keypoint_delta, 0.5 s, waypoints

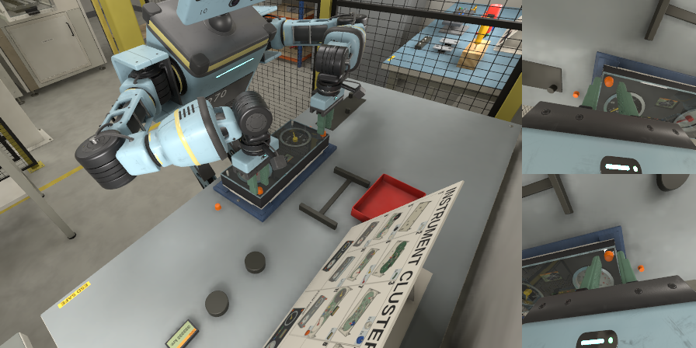R -37 515 497, 0 100 0, -66 1 -75, 30. L 163 515 730, 0 100 0, -64 0 -77, 30. Base. Camera 596, -4 69 72, 100 6 0

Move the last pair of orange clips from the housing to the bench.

R499518499500501502500501502 L501520500498500500499501499
